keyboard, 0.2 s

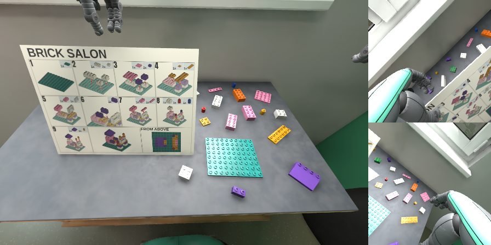R 321 112 188, 0 100 0, -7 0 100, 96, tips 15 -12 123, 21 106 124, 4 106 125, -13 107 122, -28 104 102. L -159 107 341, 0 97 -23, -16 -23 -96, 41, tips 15 -19 124, 24 -74 125, 6 -75 125, -10 -40 66, -21 -39 59. Base. Head -4 32. Camera 418, 2 78 63, 100 -2 0

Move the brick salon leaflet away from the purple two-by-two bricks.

R> s1 L> a10 f5 w1 k1 e1 z2
